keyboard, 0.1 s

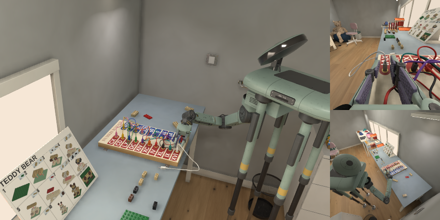R 147 898 1290, -28 26 -92, -96 -1 29, 26. Base. Camera 1749, 3 47 88, 100 -7 0

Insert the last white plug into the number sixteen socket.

> d2 r16 w10 i2 q2 j2
